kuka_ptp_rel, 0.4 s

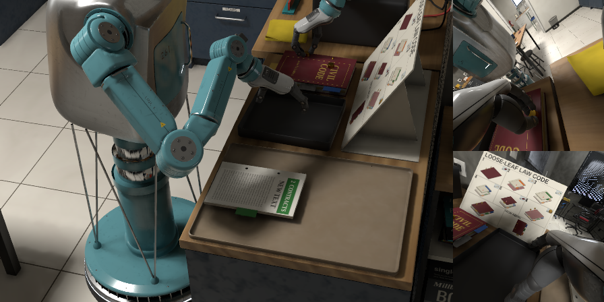R joints 56 25 -61 129 24 -96 84, 443 -21 103, 1 33 -94, 100 -4 0, 96, tips 15 -12 123, 21 106 124, 4 106 125. L joints 90 53 -96 81 117 -97 -125, 432 329 46, 0 0 -100, 88 48 0, 10, tips 14 -35 124, 23 -60 124, 7 -60 125. Torso joints 255. Base. Camera 806 -1446 1143, -27 73 -63, 95 30 -5

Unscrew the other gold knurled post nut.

R: PTP_REL {A1 -0.10, A2 0.06, A3 -0.03, A4 -0.14, A5 -0.04, A6 0.21, A7 -0.05}
L: PTP_REL {A1 -3.68, A2 15.06, A3 2.63, A4 12.11, A5 4.84, A6 26.47, A7 35.20}
L: GRIP(0.0)
